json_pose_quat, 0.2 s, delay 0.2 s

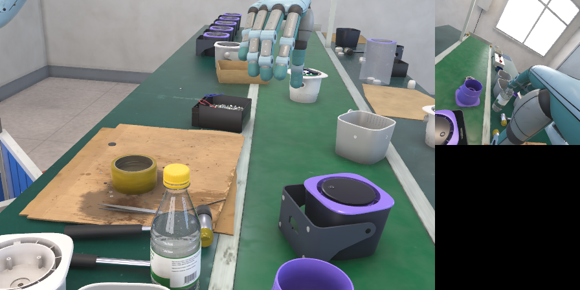R 571 523 280, 24 -23 -94, 43 -85 32, 114, tips 18 -13 147, 25 124 148, 5 124 149, -15 126 145, -33 123 122. Camera 1038 7 448, -71 58 -40, 62 79 5
{"arm": {"position": [0.571, 0.523, 0.280], "rotation": [0.144, 0.957, 0.237, 0.090], "gripper": 0.114, "thumb": [0.018, -0.013, 0.147], "index": [0.025, 0.124, 0.148], "middle": [0.005, 0.124, 0.149], "ring": [-0.015, 0.126, 0.145], "little": [-0.033, 0.123, 0.122]}}

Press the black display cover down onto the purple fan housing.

{"arm": {"position": [0.560, 0.516, 0.283], "rotation": [0.146, 0.957, 0.236, 0.087], "index": [0.025, 0.125, 0.149]}}
